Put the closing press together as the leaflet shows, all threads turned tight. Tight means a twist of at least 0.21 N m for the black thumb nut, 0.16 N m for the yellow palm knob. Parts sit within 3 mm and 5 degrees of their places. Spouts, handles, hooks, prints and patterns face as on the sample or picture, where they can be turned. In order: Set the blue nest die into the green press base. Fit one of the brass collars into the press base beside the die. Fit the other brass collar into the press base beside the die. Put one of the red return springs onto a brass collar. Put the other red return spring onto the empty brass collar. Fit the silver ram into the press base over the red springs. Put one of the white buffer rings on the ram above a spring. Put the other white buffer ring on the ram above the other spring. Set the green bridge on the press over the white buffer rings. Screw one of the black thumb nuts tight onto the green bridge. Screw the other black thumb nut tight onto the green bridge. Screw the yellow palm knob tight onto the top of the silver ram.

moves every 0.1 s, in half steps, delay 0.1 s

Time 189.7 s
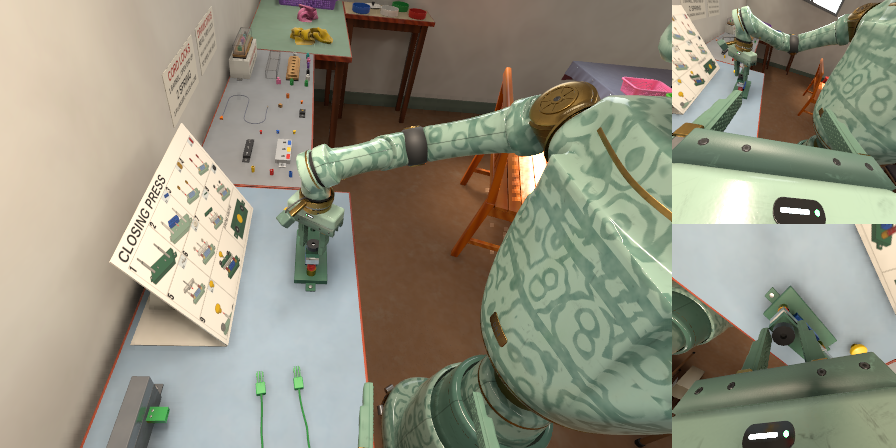C544 R502656390500600500406500533038e557614436 L535605292510518598599489492110e593628228

hold
R502500501500500500487
hold
hold
R500500500
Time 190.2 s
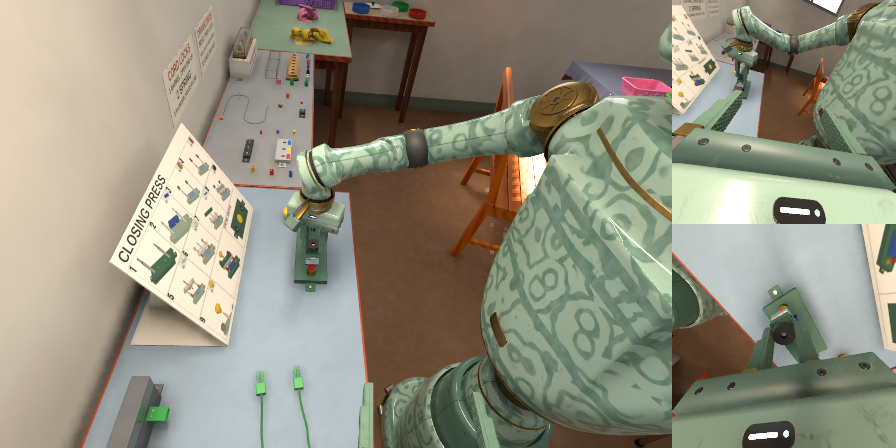C544 R502656390500600499404500528029e558614436 L535605292510518598599489492110e593628227

R500500500500508500500
R500500500500546500495
R500500500500588500500
R500500500500610500500
R500500500500614500500
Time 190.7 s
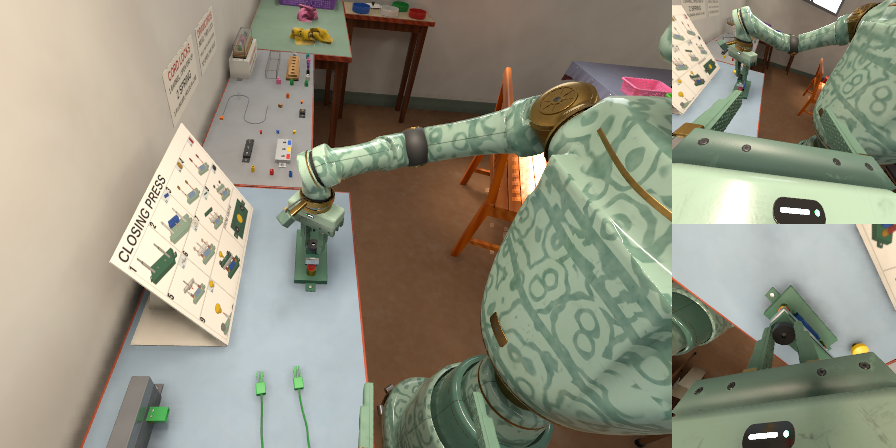C544 R502656390500600499424501565029e557612437 L535605292510518598599489492110e593628228

R500500500500614500500e498492503
R500500500500616500500
R500500500500616500500
R500500500500616500500
R500500500500614500500
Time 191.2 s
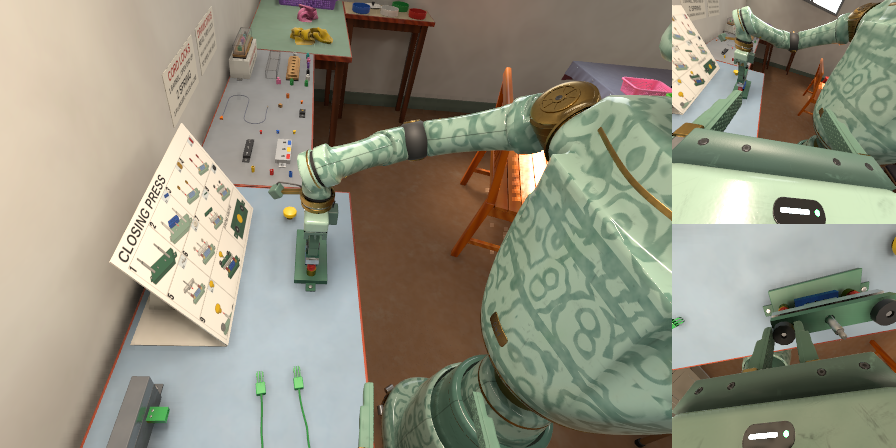C544 R502656390499600499517501599029e556609439 L535605292510518598599489492110e593628228

R500500500500614500500e496492502
R500500500500616500500
R500500500500616500500
R500500500500614500500
R500500500498614499500
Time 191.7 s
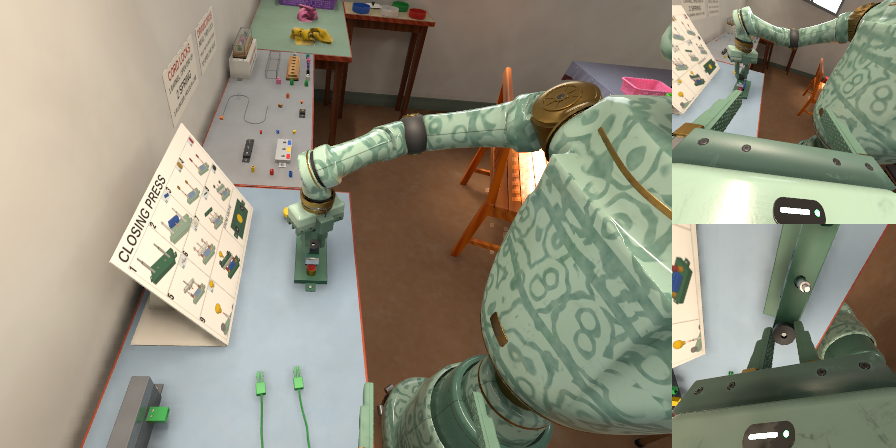C544 R502656390499600499593501536029e555606441 L535605292510518598599489492110e593628228

R501500498498616499500
R500500500500616500500e496494502
R500500500500616500500
R500500500498614499500
R498500499498614499500
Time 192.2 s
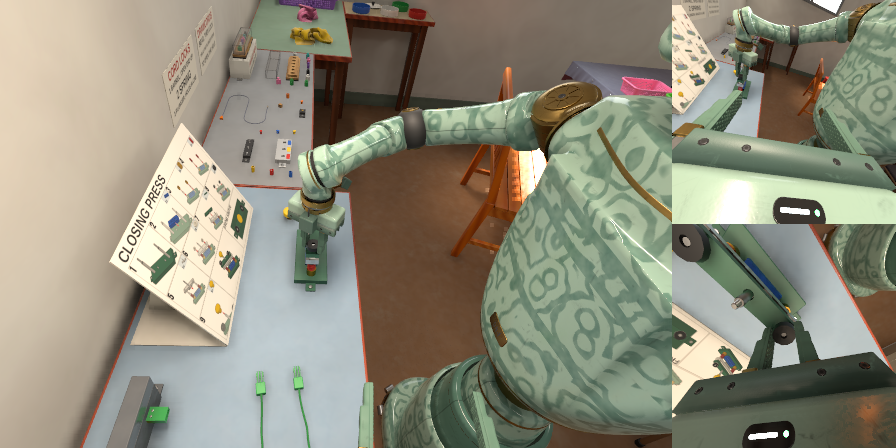C544 R502656390499600500578500438029e554603442 L535605292510518598599489492110e593628228

R498500499498616499500
R498500499498616499500
R498500499498616499500e499494502
R500500500500614500500
R500500500500614500500
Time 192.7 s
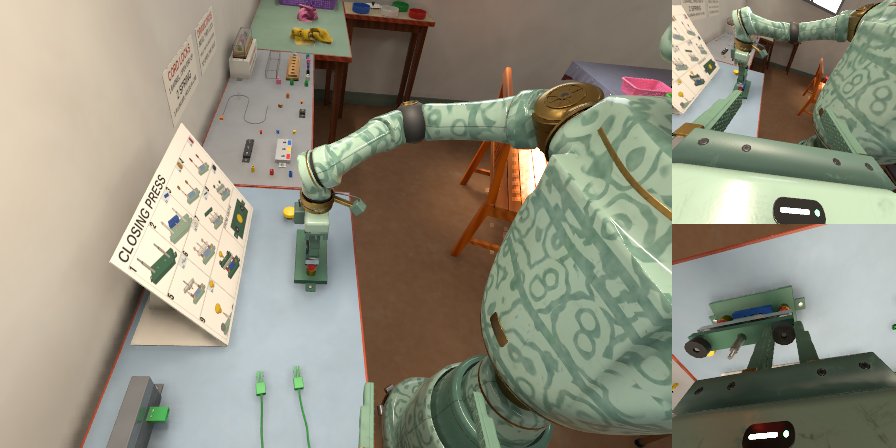C544 R502656390500600499486499401029e553601442 L535605292510518598599490492110e593628228

R500500500500616500500
R500500500500616500500
R500500500500614500500
R500500500500606500500
R500500500500570500500
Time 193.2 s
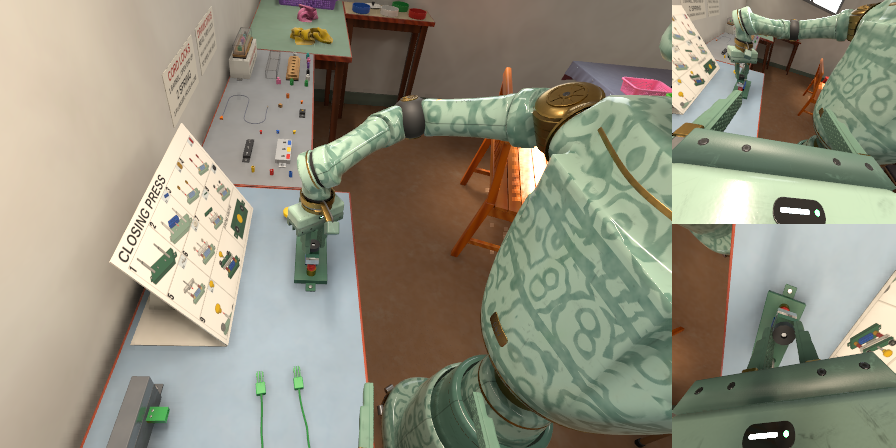C544 R502656390500600499408499460029e552598443 L535605292510518598599489492110e593628228

R500500500500528500500
hold
hold
R500500500500500500510
hold
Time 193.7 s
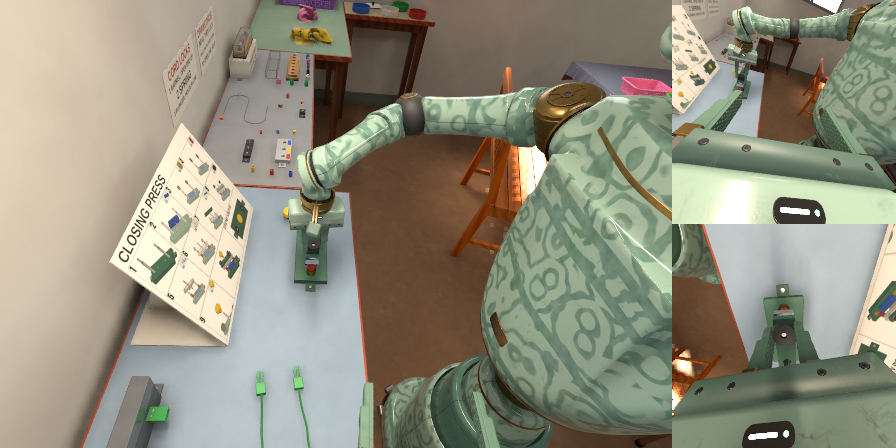C544 R502656390500600499402500481031e552597443 L535605292510518598599489492110e593628228

hold
hold
R501498498500492500500
R500498500500454500500e504512498
R500498500500412500500
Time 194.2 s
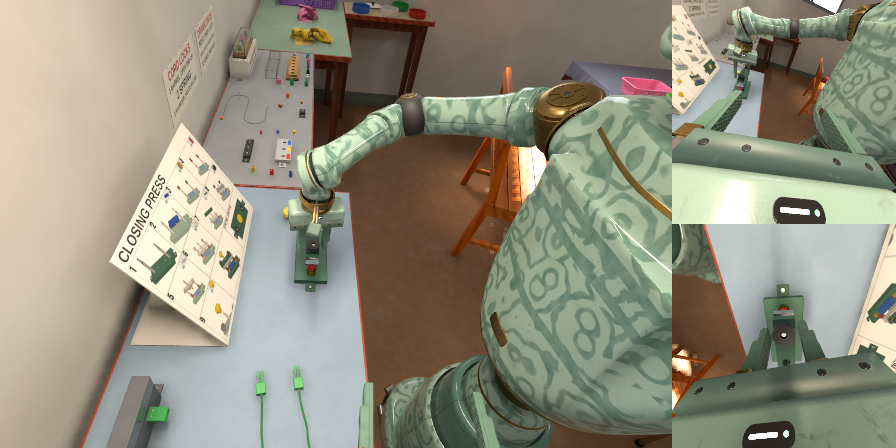C544 R502656390500600499405500469039e552598443 L535605292510518598599489492110e593628228

R502500501500390500500
R500500500500386500500
R500500500500384500500
R500500500500384500500
R503500499500386500500
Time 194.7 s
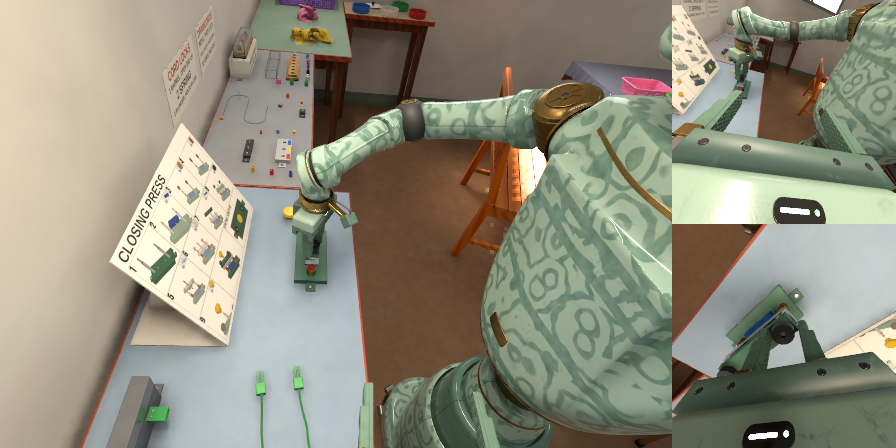C544 R502656390500600499477499403039e553601442 L535605292510518598599489492110e593628228

R503498499500386500500
R500498500499386502500e505516496
R500500500500384500500
R500500500500384500500
R500498500500386500500
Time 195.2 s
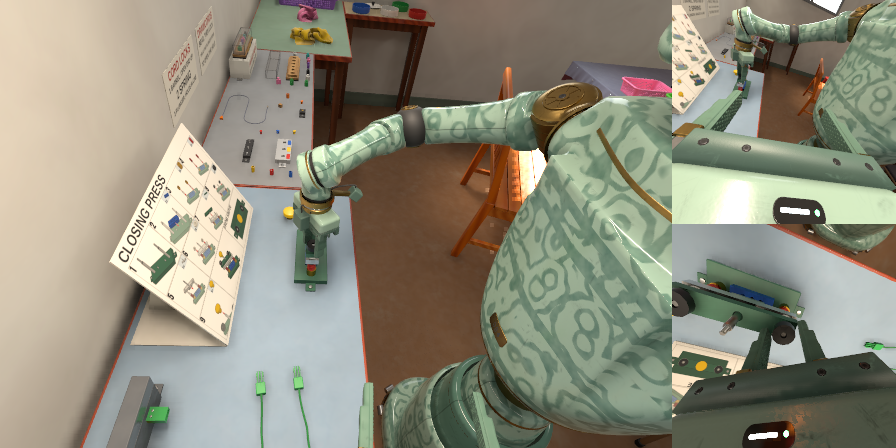C544 R502656390500600499572499430039e554604441 L535605292510518598599489492110e593628227

R502500501500386500500
R502500501502386501500
R500500500501386503500
R501500498499384502500e507516493
R502500501500384500500
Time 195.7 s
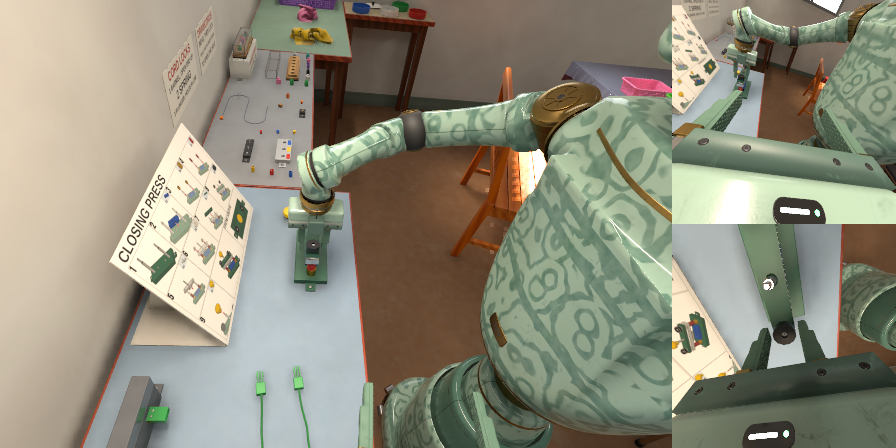C544 R502656390499600499597501526039e555606440 L535605292510518598599489492110e593628227

R502498501500386500500
R500500500500386500500
R500498500500386500500
R500498500502386501500e505516492
R502500501501384503500
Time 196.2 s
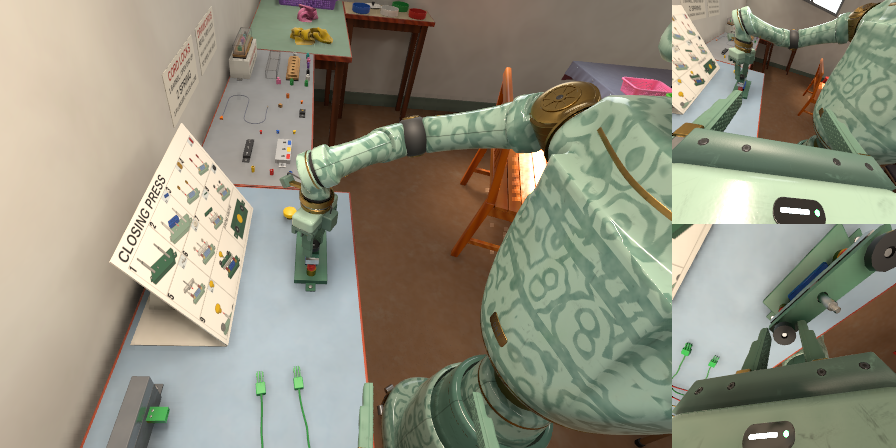C544 R502656390500600500528500596039e556609439 L535605292510518598599489492110e593628228

R500500500500384500500
R500498500500386500500
R500500500500386500500
R502500501500386500500e505516492
R500498500500386500500
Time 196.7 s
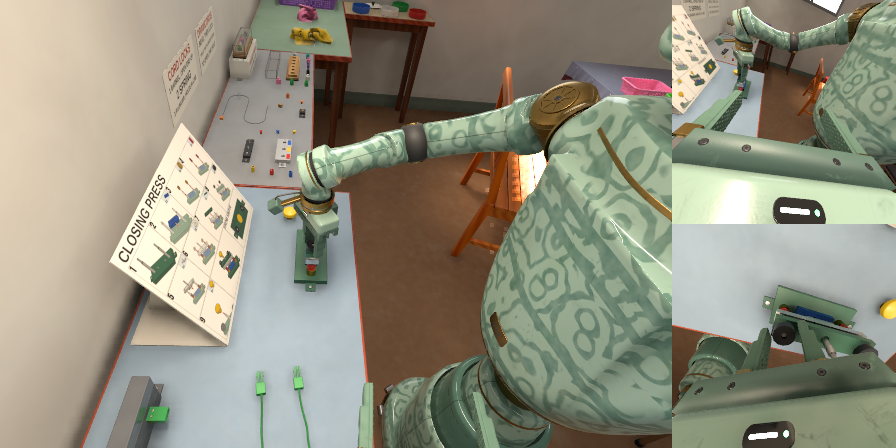C544 R502656390500600500432500573039e557612437 L535605292510518598599489492110e593628228

R501500498500392500500
R500500500500430500500
hold
hold
R503500499500500500483
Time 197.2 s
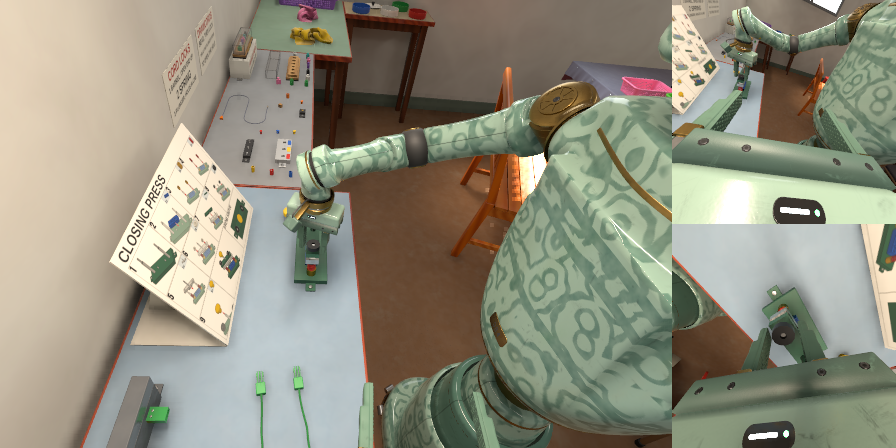C544 R502656390500600499404500530039e557614436 L535605292510518598599489492110e593628228

hold
R500498500
hold
R500498500500508500492
R500498500500542500500
R500498500500578500500
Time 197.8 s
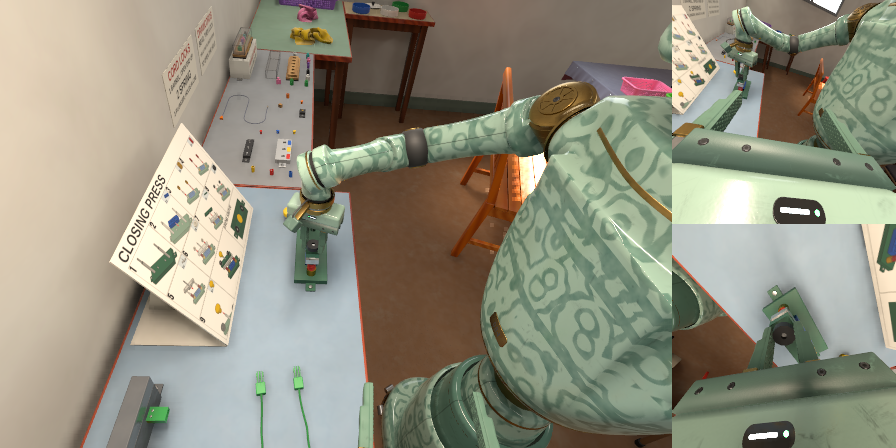C544 R502656390500600499406500534028e557613436 L535605292510518598599489492110e593628228

R500498500500598500500e500494504
R500498500500602500500
R500498500500604500500
R500498500500604500500
R500498500500602500500
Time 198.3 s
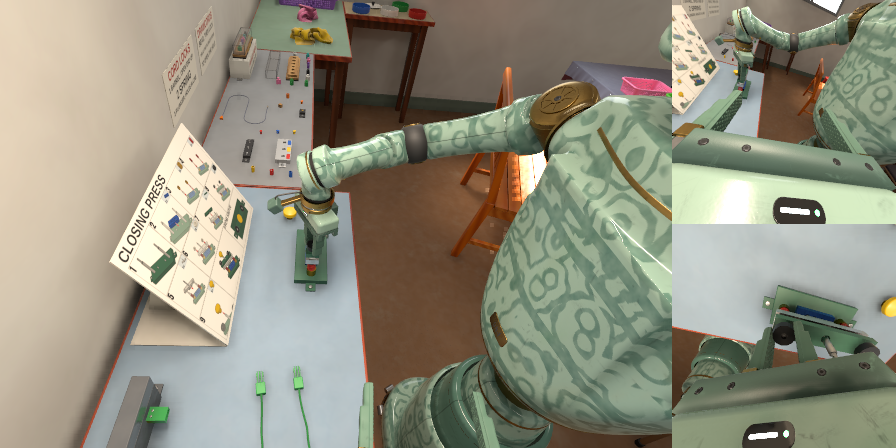C544 R502656390500600499467501594028e557611438 L535605292510518598599489492110e593628228

R500498500500602500500
R500498500500602500500e498494503
R501498498500602500500
R501498498500604500500
R501498498500604500500
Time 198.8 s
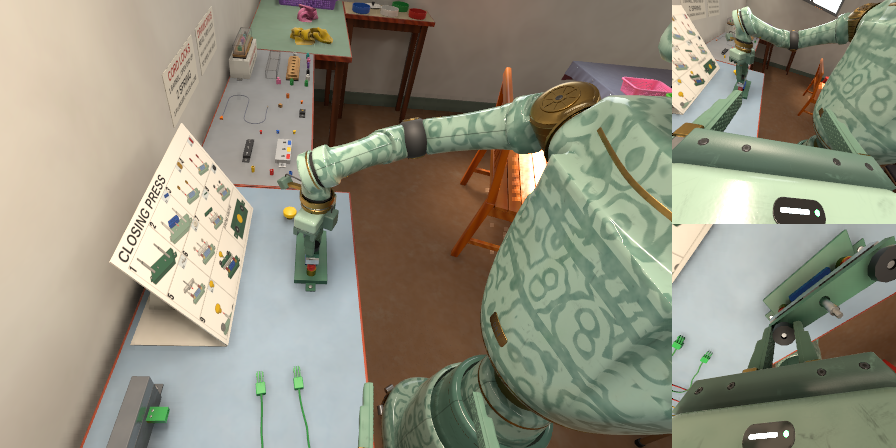C544 R502656390500600499555501584028e556608439 L535605293510518598599489492110e593628228

R501498498500602500500
R501498498500602500500
R501498498500602500500e497496501
R501498498500598500500
R501498498500576500500
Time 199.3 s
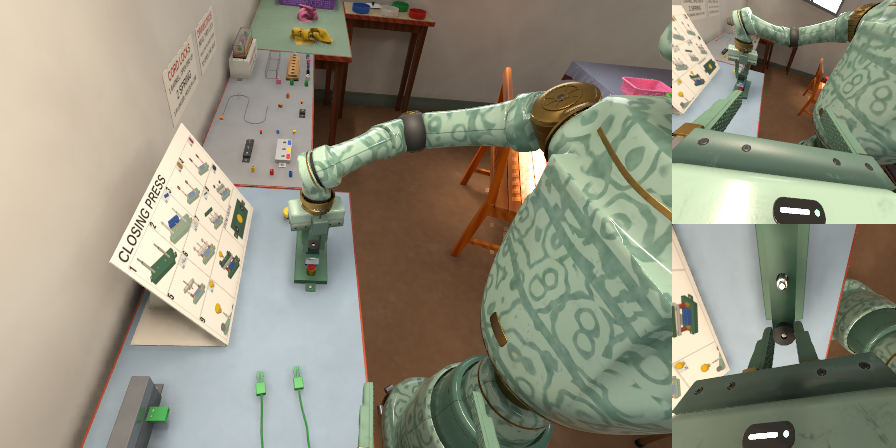C544 R502656390499600500600501507028e555606441 L535605293510518598599489492110e593628228

R499498497500552500500
R500498500500540500500
R500498500500536500504
R500498500500536500500
R500498500500536500500
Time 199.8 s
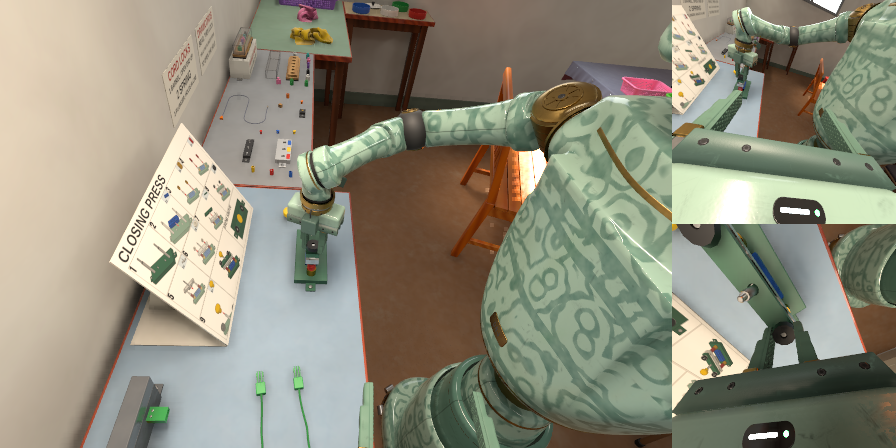C544 R502656390499600500593500462027e555605441 L535605292510518598599489492110e593628228

R500498500500536500500
R500498500500536500500
R500498500498536499500
R500498500498536499500
R500498500500536500500
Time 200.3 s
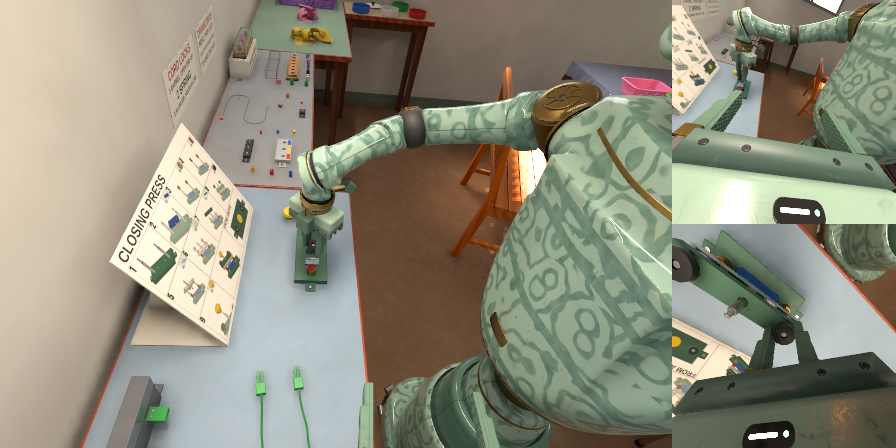C544 R502656390500600499575500434027e554603442 L535605292510518598599489492110e593628228

R500498500500536500500
R500498500500536500500
R500498500500536500500
R500498500500536500500
R500498500500534500500
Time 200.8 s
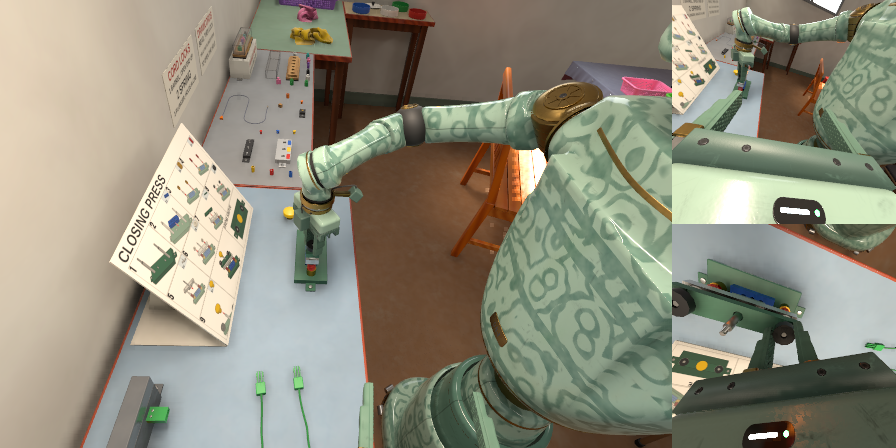C544 R502656390499600500550500414027e554602442 L535605292510518598599489492110e593628228

R500498500500526500490
R500500500500494500490
R500500500500486500490
hold
R502500501500496500500
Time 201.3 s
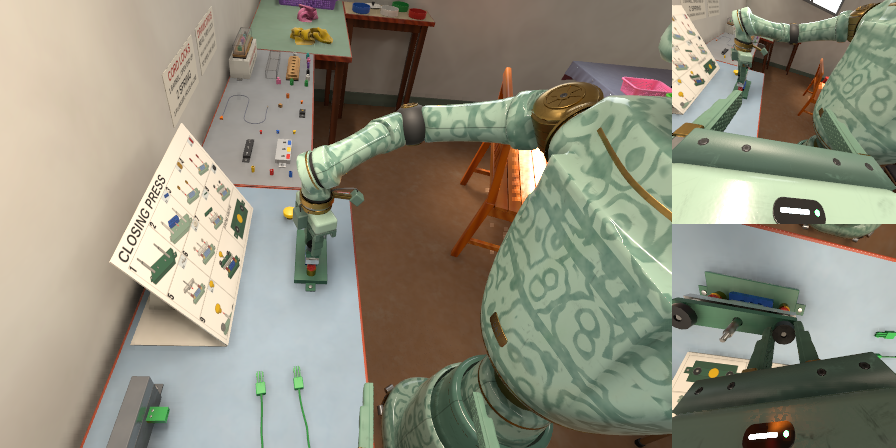C544 R502656390500600499544500410029e554602442 L535605292510518598599489492110e593628228

hold
R502500501500500500500
R502500501500510500500
R502500501500522500500
R500500500500530500500
R500500500500530500500
R500500500500520500500
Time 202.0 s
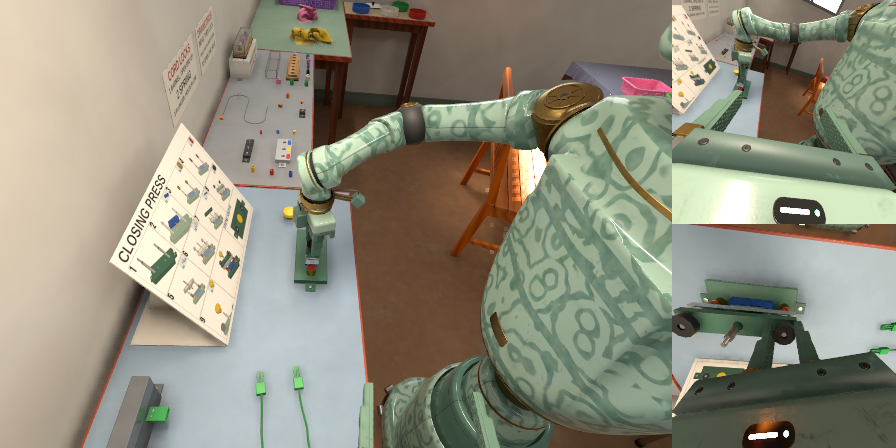C544 R502656390500600499530500405028e553602442 L535605292510518598599489492110e593628228

hold
hold
R502500501500506500500
R502500501500512500500
R500500500500514500500
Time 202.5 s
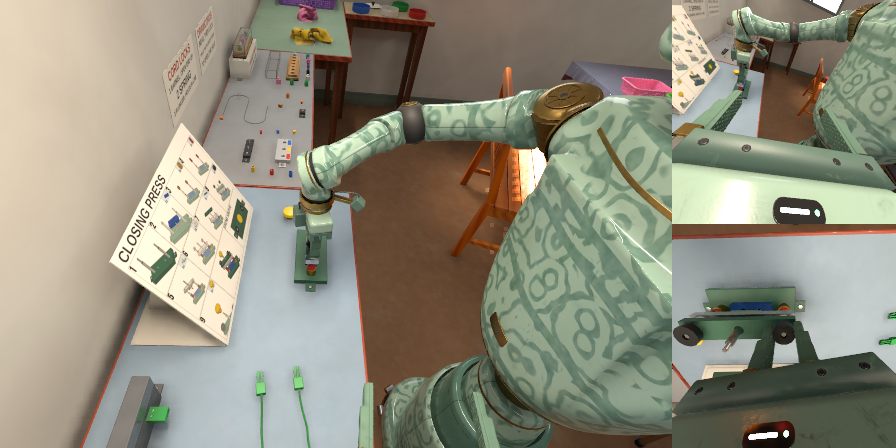C544 R502656390500600499522500402028e553601442 L535605292510518598599489492110e593628228

R500500500500512500500
R500500500500508500504
hold
hold
hold
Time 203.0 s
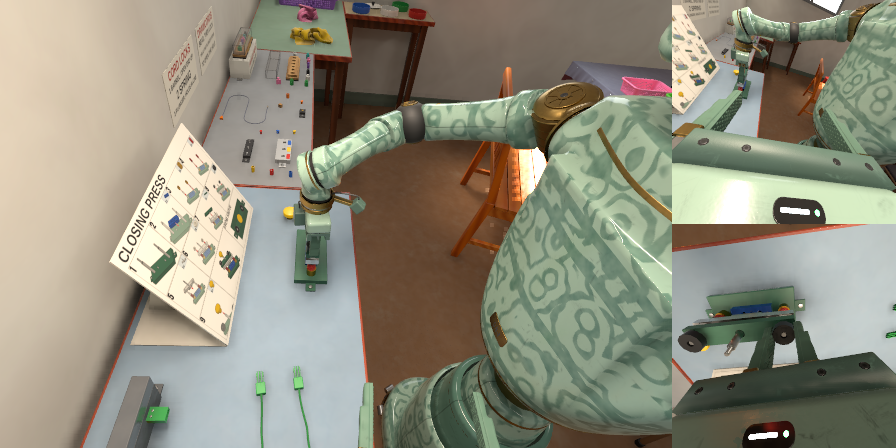C544 R502656390500600500516500401027e553601442 L535605292510518598599489492110e593628228

hold
R500498500500506500500
R500498500500510500500
hold
hold
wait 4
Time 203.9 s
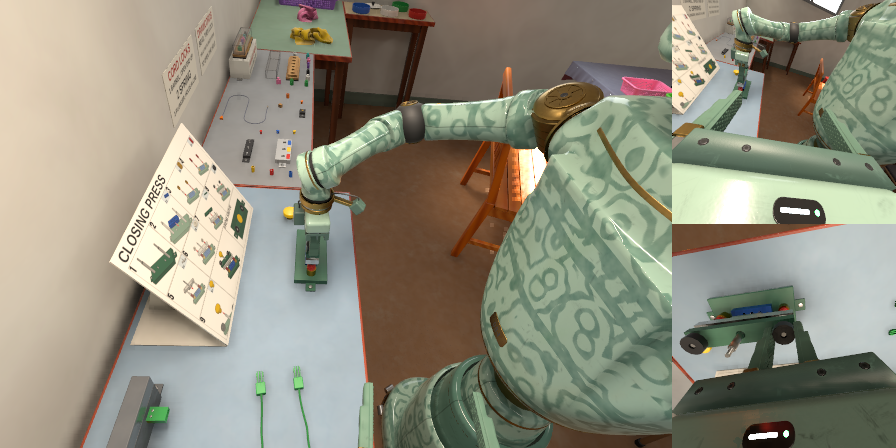C544 R502656390500600500512500401027e553601442 L535605292510518598599489492110e593628228

hold
R500498500500504500490
R500498500500508500500
R500498500500510500500
R500498500500512500500
R500500500500498500500
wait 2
